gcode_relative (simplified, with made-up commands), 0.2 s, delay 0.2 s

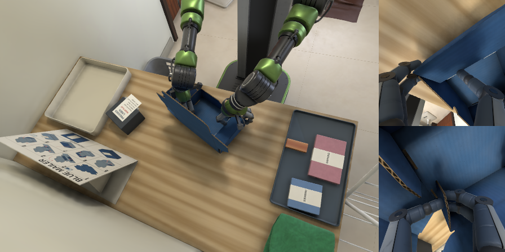R 541 -117 35, 31 12 -94, 57 77 29, 0, tips 0 -4 125, 12 8 132, -12 10 131. L 518 89 56, 1 0 -100, 52 -85 0, 62, tips 0 38 144, 12 -47 145, -12 -36 145. Base. Camera 856 230 884, -28 -33 -90, -43 88 -19

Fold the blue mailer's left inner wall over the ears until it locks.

T1 G91 G1 X1.2 Y0.6 Z-0.7
T2 G91 G1 X2.0 Y-1.7 Z7.0 A0.0 B0.0 C0.4 S62.9
T2 M100 (thumb) 0.0 16.9 4.5
T2 M100 (index) 0.0 -18.0 2.0
T2 M100 (middle) 0.0 -12.4 2.6
